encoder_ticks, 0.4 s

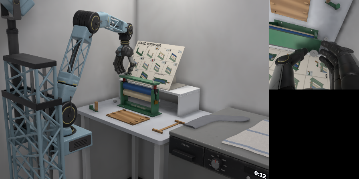R joints -6 21 14 85 -5 74 -80, 710 182 242, 1 0 -100, -17 98 0, 41, tips 0 -33 175, 30 30 178, 0 31 178, -30 30 178. Torso joints 288. Camera -938 -1504 754, 69 67 -26, 70 -72 0
1984,2290,2204,3010,1989,2893,1135,41,0,-33,175,30,30,178,0,31,178,-30,30,178,288

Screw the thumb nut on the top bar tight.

1984,2304,2202,2990,1989,2903,1135,40,0,-33,176,30,31,178,0,31,178,-30,30,177,288
